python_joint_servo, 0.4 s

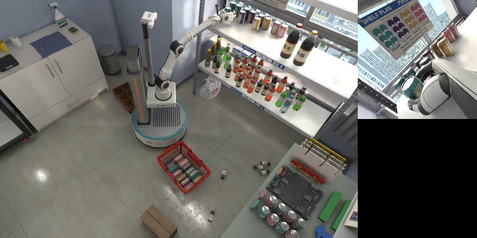R joints -35 22 57 12 28 55, 702 550 1164, 16 95 -26, 99 -17 -1, 59, tips 21 25 177, 33 105 178, 9 106 178, -14 61 80, -31 59 72. Torso joints 201. Base. Camera 154 -1565 2333, 2 59 -81, 100 -3 1
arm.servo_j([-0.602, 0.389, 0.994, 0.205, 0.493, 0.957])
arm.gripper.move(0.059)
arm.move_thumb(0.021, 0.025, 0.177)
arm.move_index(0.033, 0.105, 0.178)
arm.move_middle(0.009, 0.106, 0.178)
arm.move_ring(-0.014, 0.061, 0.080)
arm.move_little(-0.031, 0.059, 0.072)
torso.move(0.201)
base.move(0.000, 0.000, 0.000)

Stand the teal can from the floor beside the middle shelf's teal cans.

arm.servo_j([-0.681, 0.463, 0.882, -0.202, 0.512, 1.349])
arm.gripper.move(0.045)
arm.move_thumb(0.024, 0.057, 0.170)
arm.move_index(0.032, 0.088, 0.174)
arm.move_middle(0.009, 0.090, 0.174)
arm.move_ring(-0.014, 0.062, 0.079)
